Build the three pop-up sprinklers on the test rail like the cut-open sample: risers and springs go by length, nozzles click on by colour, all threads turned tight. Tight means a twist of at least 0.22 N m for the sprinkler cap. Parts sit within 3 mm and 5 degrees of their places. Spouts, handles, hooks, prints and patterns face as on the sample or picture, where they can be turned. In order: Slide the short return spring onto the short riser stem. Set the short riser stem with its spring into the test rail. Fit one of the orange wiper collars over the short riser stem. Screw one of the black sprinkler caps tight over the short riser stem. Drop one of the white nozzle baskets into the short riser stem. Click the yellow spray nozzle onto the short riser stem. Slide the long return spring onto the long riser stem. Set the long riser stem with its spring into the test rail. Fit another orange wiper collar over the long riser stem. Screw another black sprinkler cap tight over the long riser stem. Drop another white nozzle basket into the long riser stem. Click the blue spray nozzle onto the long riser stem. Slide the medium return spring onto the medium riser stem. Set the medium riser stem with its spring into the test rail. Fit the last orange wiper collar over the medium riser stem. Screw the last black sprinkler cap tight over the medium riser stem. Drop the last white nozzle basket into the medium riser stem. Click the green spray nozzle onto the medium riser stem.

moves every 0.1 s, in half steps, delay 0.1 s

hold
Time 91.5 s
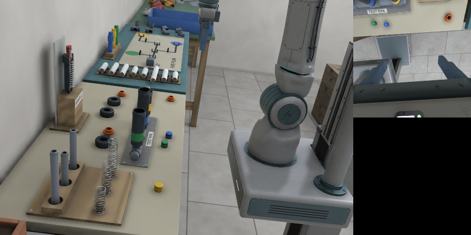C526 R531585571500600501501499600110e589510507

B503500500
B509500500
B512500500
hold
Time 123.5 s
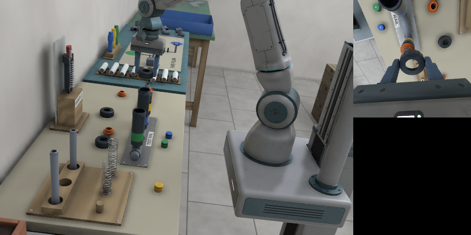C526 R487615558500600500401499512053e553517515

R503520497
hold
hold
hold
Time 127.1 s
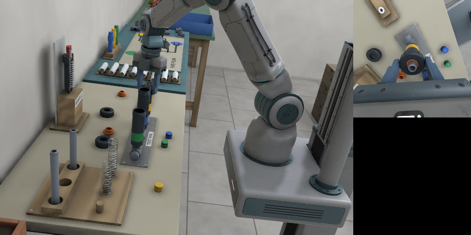C526 R487629557499600500580500440053e530529493

R499500504500606500500
R499500504500606500500e464536466
R499498504500606500500
R499498504500606500500
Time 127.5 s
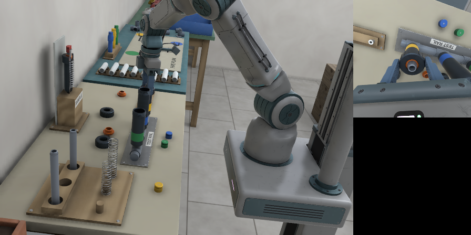C526 R487629557500600500514500401053e524535486

R499498504500598500510
R499498504500564500500
hold
hold
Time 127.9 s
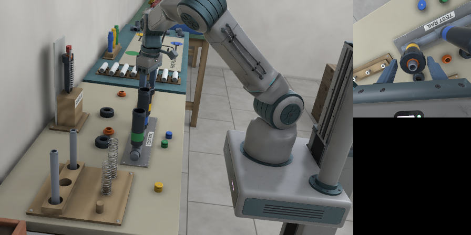C526 R487629558500600500459500409063e520540482

hold
hold
hold
R500500500500458500500
R500500500500412500500
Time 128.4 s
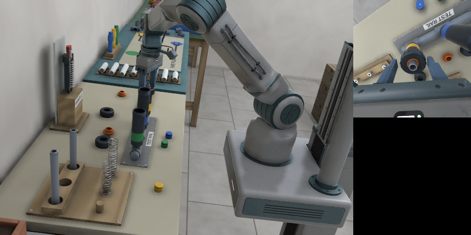C526 R487629557500600500469500405063e521539483

R502498501498394499500
R501500498498394499500e526470528
R498500499500394500500
R500500500500392500500
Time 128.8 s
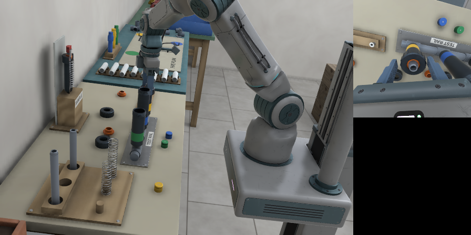C526 R487629557500600500546500411063e527532490

R502500501500392500500
R500500500500394500500
R500500497500394500500
R501500498500392500500
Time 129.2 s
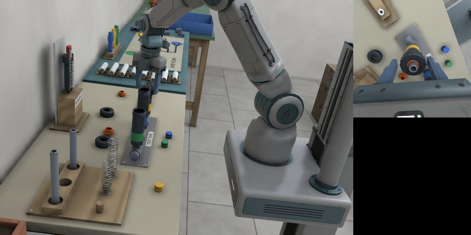C526 R487629557500600500596500471063e533526497

R500500500500392500500e520486526
R500500500498394499500
R498500499498394499500
R500500500499394502500
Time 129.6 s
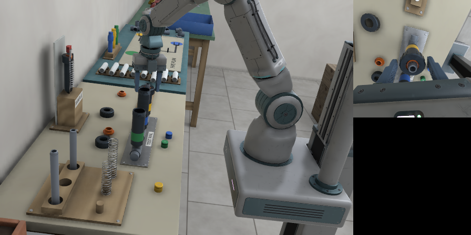C526 R487629557500600500587500549063e537524503

R500500500499394502500
R501498498500392500500
R500500500500392500500
R500500500500394500500
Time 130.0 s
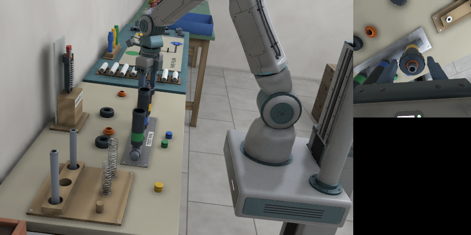C526 R487628558500600500526500597063e541521509

R500500500500394500500e511498515
R500500500500392500500
R501500498500392500500
R500498500499394502500
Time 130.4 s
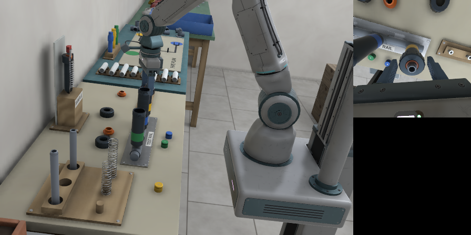C526 R487629558500600500449500586063e544521513

R500500500499394502500
R500500500500394500500
R500500500500392500500
R500500500500392500500
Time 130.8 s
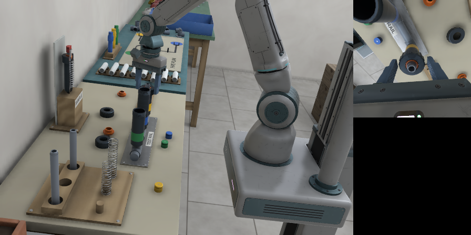C526 R487628558500600500403500524063e547520517

R500500500499394502500
R500500500499400502500
R500498500500436500500
R500500500500476500500
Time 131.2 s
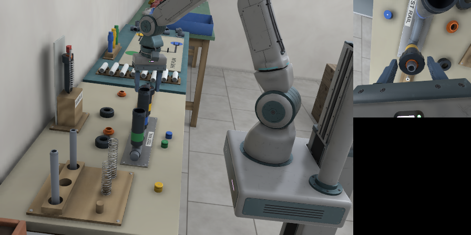C526 R487628558500600500409500459063e549520521

hold
hold
R501500498500500500484
hold
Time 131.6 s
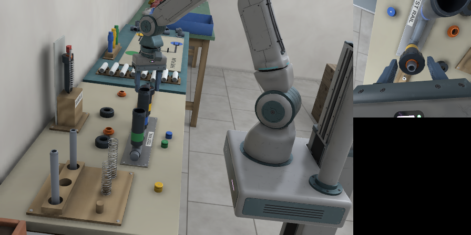C526 R487628558500600500410500457053e549520521

hold
hold
R498498499500500500494
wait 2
R500500500500546500500e491500486
R500500500500590500500
